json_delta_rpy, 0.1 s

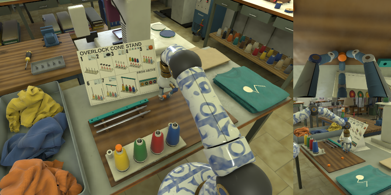R 633 -170 26, 0 1 -100, 51 86 0, 26, tips 0 -20 147, 19 11 147, -19 11 146. Base. Camera 28 261 732, 63 -33 -70, -47 -88 -1

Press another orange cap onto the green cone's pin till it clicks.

{"arm": {"grip": 0.14}}
